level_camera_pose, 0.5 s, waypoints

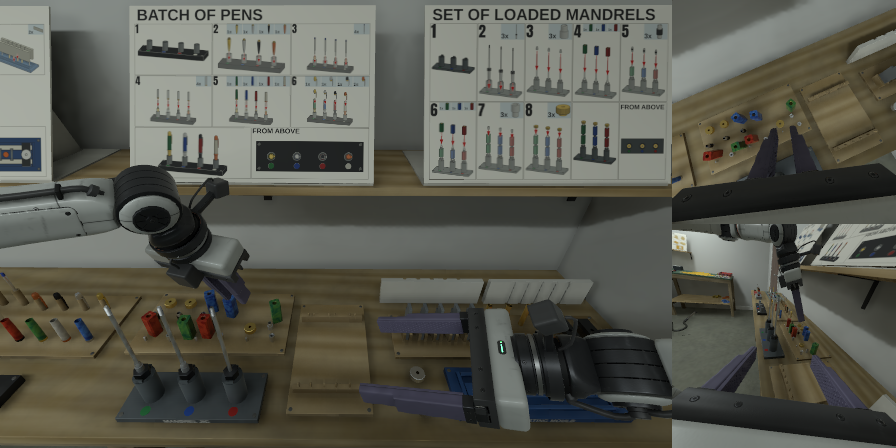R 60 368 259, -89 34 30, 31 0 95, 100. L -183 387 398, 11 92 38, 96 0 -29, 22. Base. Head 4 31. Camera 1368, 0 52 86, 100 0 0
R515592315411534530531500595100 L454597349511592538596500471022 B500500500 E500500

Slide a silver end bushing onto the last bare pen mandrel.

R515592315411534529531500595100 L464621362514593535592500461022
